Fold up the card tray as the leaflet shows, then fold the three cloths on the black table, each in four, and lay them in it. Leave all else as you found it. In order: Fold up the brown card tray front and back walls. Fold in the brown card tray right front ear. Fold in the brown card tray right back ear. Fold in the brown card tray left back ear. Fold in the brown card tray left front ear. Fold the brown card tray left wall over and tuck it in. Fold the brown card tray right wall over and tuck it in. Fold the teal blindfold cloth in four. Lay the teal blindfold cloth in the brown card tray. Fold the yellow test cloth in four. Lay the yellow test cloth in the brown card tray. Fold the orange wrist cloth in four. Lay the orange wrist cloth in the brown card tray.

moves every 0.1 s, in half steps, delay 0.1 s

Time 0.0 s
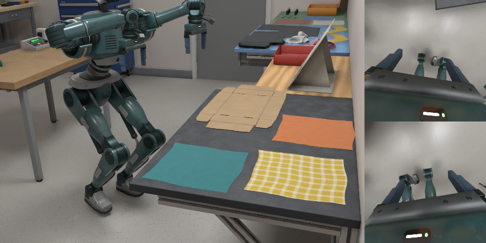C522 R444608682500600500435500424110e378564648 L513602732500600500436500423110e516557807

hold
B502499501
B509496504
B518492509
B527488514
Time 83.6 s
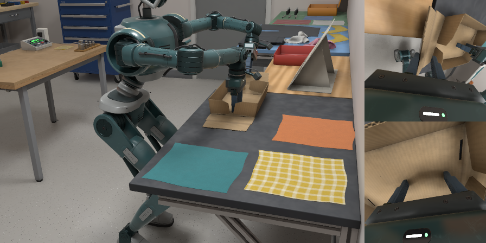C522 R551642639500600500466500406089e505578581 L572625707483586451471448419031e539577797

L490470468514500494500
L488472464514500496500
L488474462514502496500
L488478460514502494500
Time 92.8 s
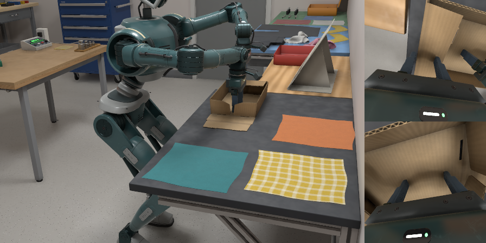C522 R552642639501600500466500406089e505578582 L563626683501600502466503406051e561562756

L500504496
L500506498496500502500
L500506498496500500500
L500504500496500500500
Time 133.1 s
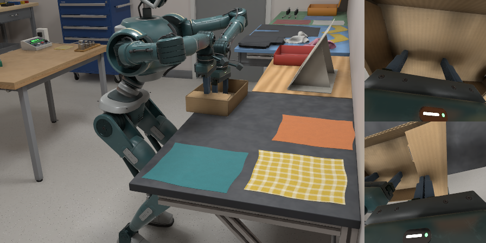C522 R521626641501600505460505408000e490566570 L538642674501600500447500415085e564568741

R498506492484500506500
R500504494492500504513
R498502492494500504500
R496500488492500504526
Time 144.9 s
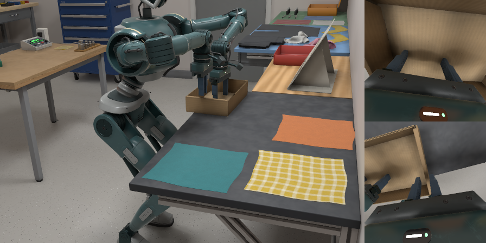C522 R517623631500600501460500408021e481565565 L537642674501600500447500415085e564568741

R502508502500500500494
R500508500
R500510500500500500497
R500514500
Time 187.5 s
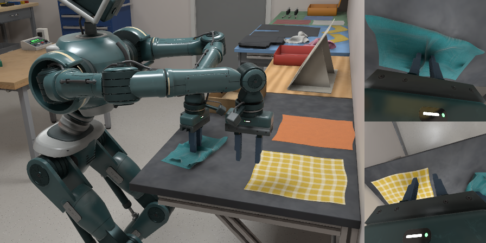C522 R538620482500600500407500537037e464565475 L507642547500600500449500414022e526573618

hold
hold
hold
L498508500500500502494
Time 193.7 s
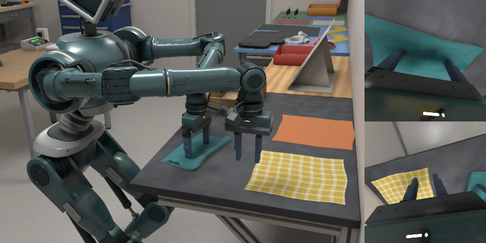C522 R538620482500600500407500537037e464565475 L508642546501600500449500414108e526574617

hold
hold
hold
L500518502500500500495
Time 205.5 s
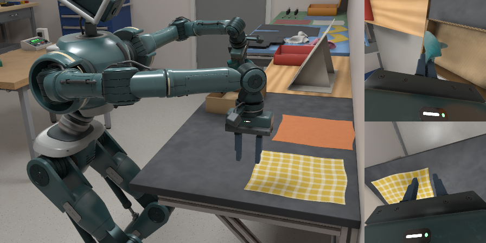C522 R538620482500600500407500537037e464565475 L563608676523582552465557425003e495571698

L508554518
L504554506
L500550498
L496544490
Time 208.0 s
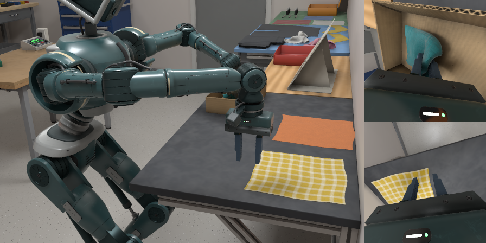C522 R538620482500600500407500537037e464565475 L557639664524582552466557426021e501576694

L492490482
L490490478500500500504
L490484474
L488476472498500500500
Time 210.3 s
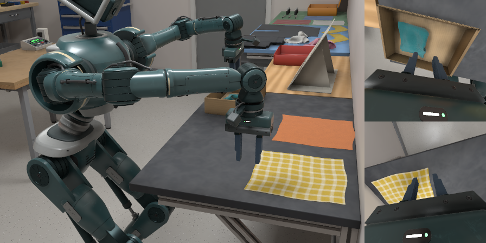C522 R538620482500600500407500537037e464565475 L550611648508598516458518411037e498570695

L504510508498528504503
L504512510498534504500
L504512508498534504500
L504514508498536504500
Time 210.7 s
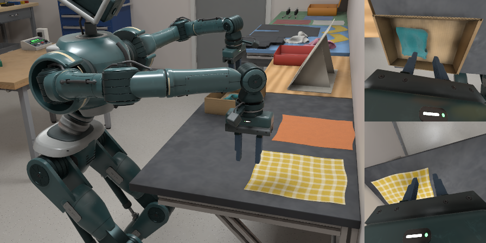C522 R538620482500600500407500537037e464565475 L551613649508599513442515420040e496571697

L504514510500536504500
L504512510500536504500
L506512508498534504500
L504512508498534504500
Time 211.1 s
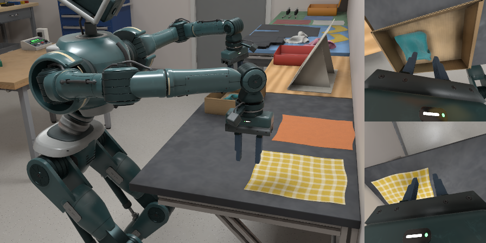C522 R538620482500600500407500537037e464565475 L552615651508599510422513438040e495573698

L504512508498536504500
L504512508498536504500
L504512508498534504503
L504512510498534504500
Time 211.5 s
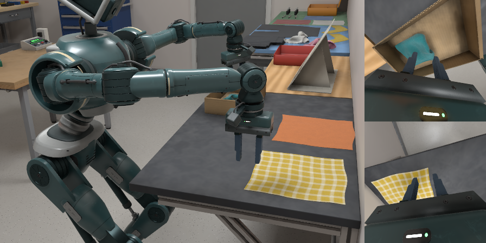C522 R538620482500600500407500537037e464565475 L553618653507600507409509460040e493574699

L504512510498536504500
L502512508498536504500
L502512508500534504500
L504512508500534504500
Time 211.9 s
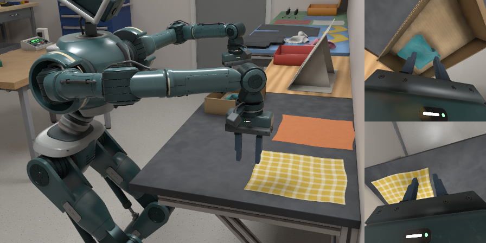C522 R538620482500600500407500537037e464565475 L553621655505600504401506485043e492575700

L504512508498536504500
L504512508498536504500
L504512510498536504503
L504512510498534504500
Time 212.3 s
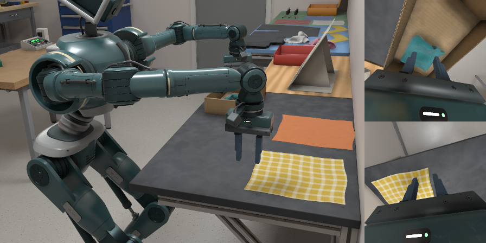C522 R538620482500600500407500537037e464565475 L554623657503600502401503511043e492575700

L502512510498534504500e498496500
L502514510498536502500e496496500
L504516508498534502500
L500528502500520502500
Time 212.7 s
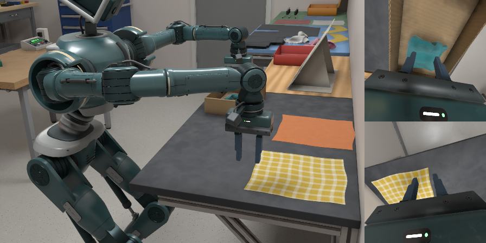C522 R538621482500600500407500537037e464565475 L555626659501600500407501536046e492575700

L498542494500508502500
L494548488
L494544486
L494538486
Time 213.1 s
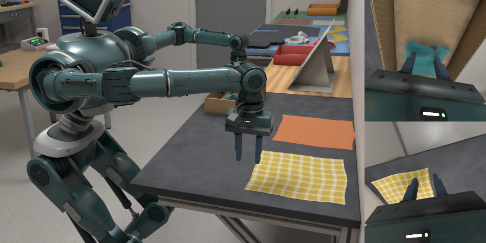C522 R538620482500600500407500537037e464565475 L554635657500600500409500542046e492576700

L496528488
L496524492
L496518494
hold
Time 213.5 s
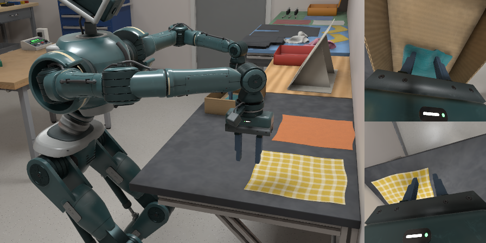C522 R538620482500600500407500537037e464565475 L553640655500600500409500542046e493577699

L500506500
L500504500
hold
hold
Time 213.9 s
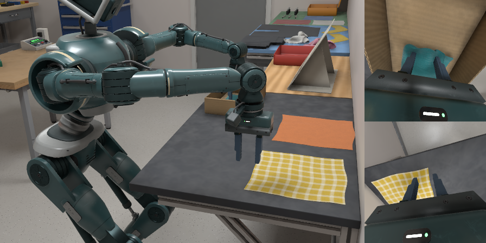C522 R538620482500600500407500537037e464565475 L553641655500600500409500542046e493577699

L500486500
L500466500
L498442496
L496426492
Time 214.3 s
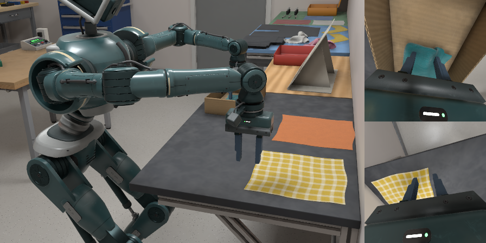C522 R538621482500600500407500537037e464565475 L553636655500600500409500542046e493577700

L494418482
L490418472
L492426454e520474484
L493440442
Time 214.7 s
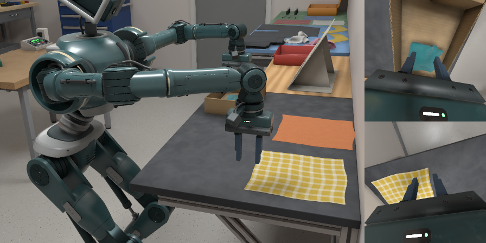C522 R538620482500600500407500537037e464565475 L551619650500600499409500542046e494574699

L498466458
hold
L500500500
hold
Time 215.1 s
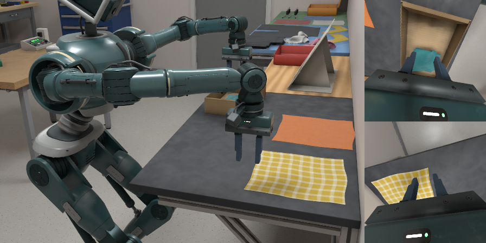C522 R538620482500600500407500537037e464565475 L551613643500600500409500542046e498570695

hold
hold
B504498500
B514493501
B529485502
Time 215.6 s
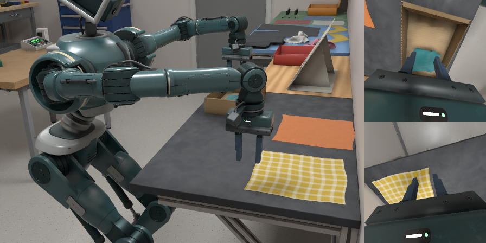C522 R539620482500600500407500536037e464565474 L551613643500600499409500542046e498570695

B541479502
B547476502
B545477502
B537480502
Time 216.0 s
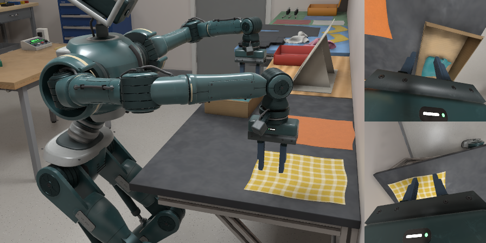C522 R553621468500600500407500536037e476565462 L564613629500600500409500541046e509570683

B523487501
B509495501
hold
hold
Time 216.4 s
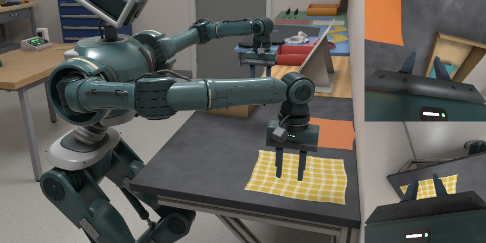C522 R559621461500600500407500536037e485565452 L570613622500600500409500541046e517570673

hold
hold
hold
R504502508500500500507 L506504462500500500504
R508504518500500500513 L511508426500498500509
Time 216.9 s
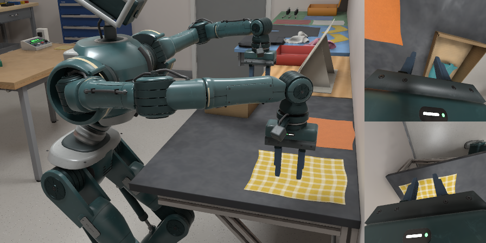C522 R559620461500600500407500536037e485565453 L570613622500600500409500541046e516570674

R512506522500498500500 L513510408
R512506522500498500508 L513510408500496500504
R510504522 L511510408
R510504522500500500507 L511510408500498500504e547480436
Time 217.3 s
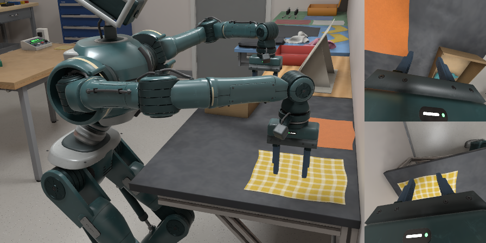C522 R561621465500600500406500535057e487565455 L572615605500600500408500539059e526567664

R510504522 L513510410500498500500
R510506522500498500506 L513508408498498500505
R512506522 L513510408498498500500
R512504520500498500507 L513510410500498498504
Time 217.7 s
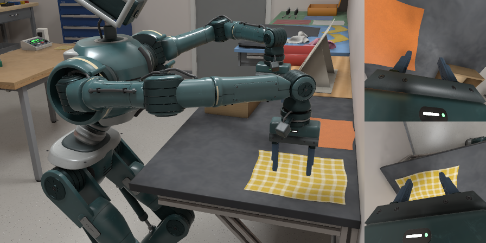C522 R563622470500600500406500534070e489566458 L575617585499600500407499538068e536564650

R510504522 L513510408500498498500
R510504520500498500506 L513510410500498500505e525494420
R510504522 L511510410500496500500e521494416
R510504522500500500507 L513510410500496500504e517500414
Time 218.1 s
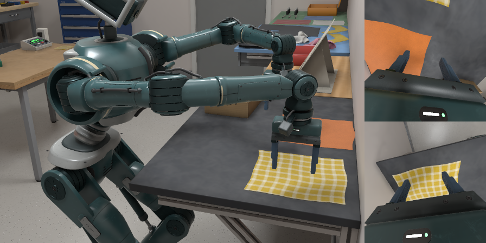C522 R566623474500600500406500533083e492567462 L578619566500600500407499536077e543564633

R510504522500500500500 L513510408e513506410
R510504520 L513510410498498498504e509510410
R506504512 L511510410e503510408
L513510408500498498505e495510402
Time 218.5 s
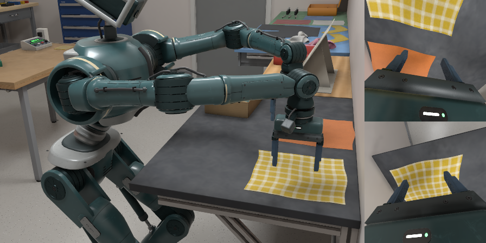C522 R568624479500600500405500533090e494567465 L580621547499600500406499534085e546565614

L513510410500498500500e489514394
L511510416500498500500
L508506448
hold
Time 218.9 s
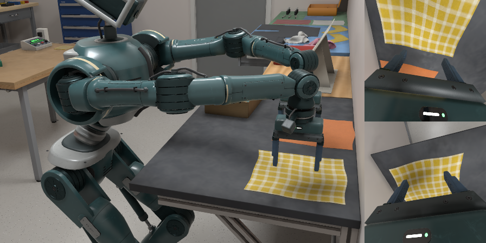C522 R568624479500600500406500533090e495568466 L583623528499600500406499533090e544568592

L502498500
hold
R500504500 L500504500
R500528500 L502528500
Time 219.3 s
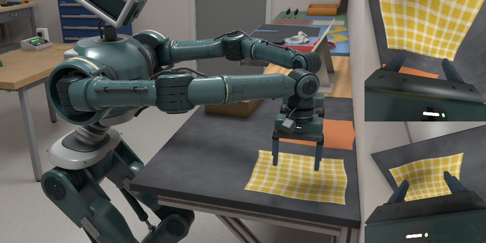C522 R568624479500600500405500533090e495568466 L583624525500600500405500533090e543568589

R500556502 L504556500
R500572502 L506572498
R500568504 L504568498
R500552502 L502552498
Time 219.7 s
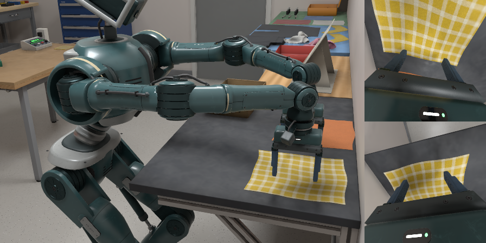C522 R568634480500600500406500533090e495572465 L584633525500600500405500533090e543573588

R500534500 L502534500
R500520500 L500522500
R500512500 L500514500
R500510500 L500510500e502498502
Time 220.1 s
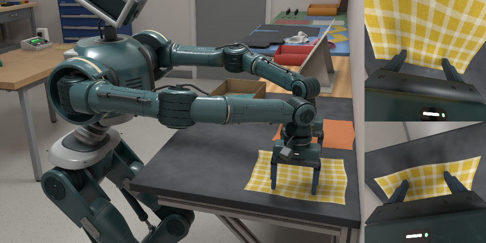C522 R568642480500600500406500533090e496577466 L584642525500600500405500533090e543578587

R500512500 L500512500500502500500
L500512500
hold
hold
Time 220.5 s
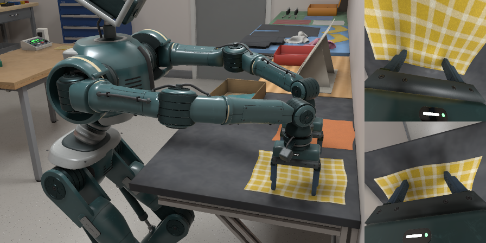C522 R568643480500600500406500533090e496577466 L584642525500600500406500533090e543578587

R500512500500500500494 L500512500500500502494
R500510500500500500490 L500510500500500502490
hold
R500510500500500500497 L498510500500500500497
hold
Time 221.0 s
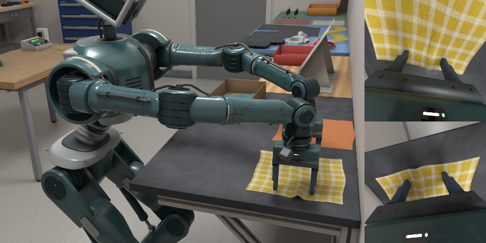C522 R568643480500600500406500533080e496577466 L585642525500600500406500533081e543578587

R500510500500500500494 L500510500500500502494
hold
hold
hold
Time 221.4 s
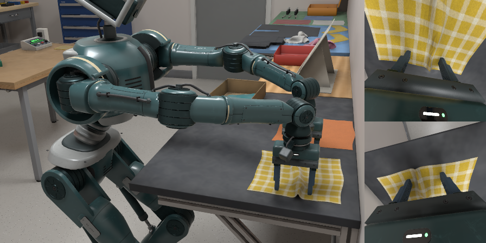C522 R568643480500600500406500533072e496577466 L584642525500600500405500533072e543578587

R500510500500500500494 L500510502500502500494
hold
hold
hold
R500510498500500500493 L500510500502500502494
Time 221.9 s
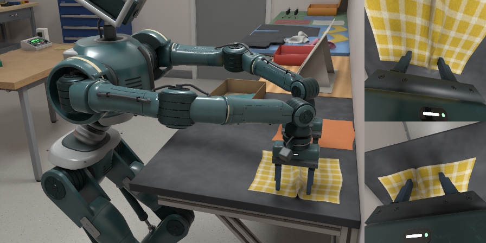C522 R568643480500600500406500533066e496577466 L584642525500600499406501533066e543578588

hold
L500510500500500500500
hold
R502510498500500500494 L500510502500500502494
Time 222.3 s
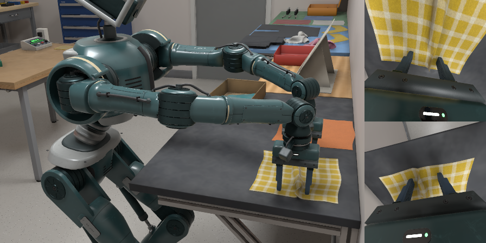C522 R568643480500600500406500533060e496577466 L584642525501600500406501533060e543578587

hold
L500510500
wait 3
R500510500500500500494 L500510500500500500493
hold
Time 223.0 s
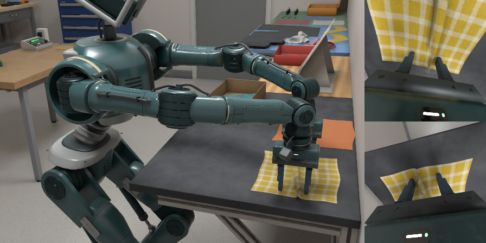C522 R568643480500600500406500533054e496577466 L584642525500600500406500533054e543578587

hold
hold
R500510498500500500493 L500510502500500502494
hold
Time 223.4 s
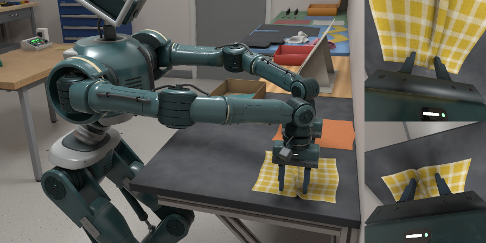C522 R568643480500600500406500533048e496577466 L584642525500600500406501533048e543578587

hold
hold
R502510498500500502494 L500510500502500500494
hold
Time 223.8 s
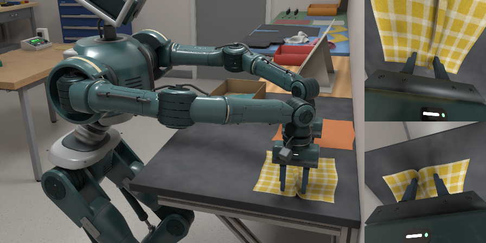C522 R568643480500600500406500533037e496577466 L584642525500600499406500533038e543578588

R500510500500500500500
hold
R500510498500500500494 L500510500500500502493
L500508500
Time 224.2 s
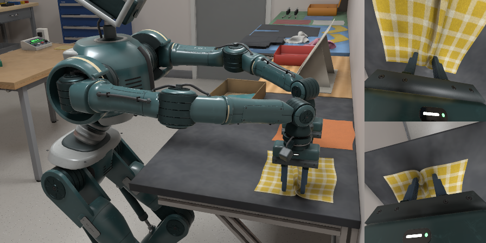C522 R568643480500600500406500533032e496577466 L584642525501600500406501533032e543578587

hold
hold
R500508498500500500494 L500508502500500500494
hold
hold
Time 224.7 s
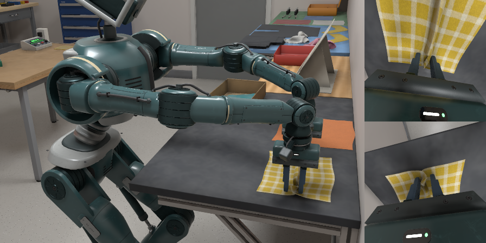C522 R568643480500600500406500533024e496577466 L584642525501600500406501533024e543578587

hold
R500508498500500502492 L500508500500500502492
hold
L500506500
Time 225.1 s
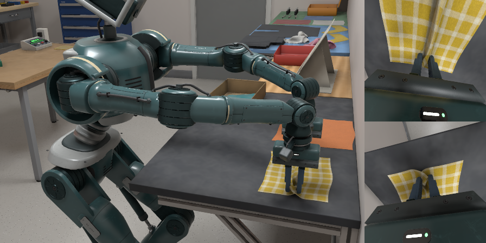C522 R568643480500600500406500533017e496577466 L584642525500600500406500533017e543578588

hold
R500506500500500500492 L500506502502500500493
hold
hold
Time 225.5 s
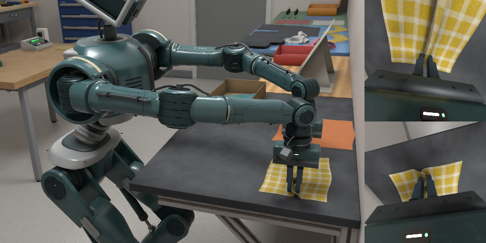C522 R568643480500600500406500533009e496577466 L584642525501600500406500533010e543578587

hold
R498506500500500500495 L500506500500500502495
R498506500500500500495 L500504500500500502495
hold
